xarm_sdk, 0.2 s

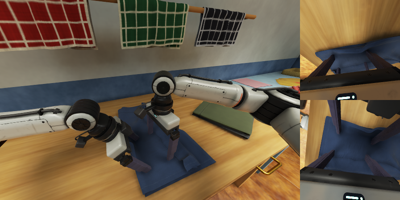R 423 -88 836, 0 0 -100, 92 40 0, 126. L 405 -9 820, 13 -49 -86, 97 25 0, 128. Base. Head -8 30. Camera 159 -12 1196, 86 -12 -50, -14 -99 0
right.set_servo_cartesian([422.6, -87.6, 835.5, -179.9, 0.1, 113.3])
right.set_gripper_position(838)
left.set_servo_cartesian([404.9, -8.8, 820.4, 180.0, 30.5, 104.6])
left.set_gripper_position(850)
base.move(0.0, 0.0, 0.0)
head.move(-7.9, 30.0)

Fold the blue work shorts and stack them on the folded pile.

right.set_servo_cartesian([422.6, -87.6, 834.4, -179.8, 0.0, 113.3])
left.set_servo_cartesian([405.0, -8.0, 816.4, 180.0, 30.1, 104.6])
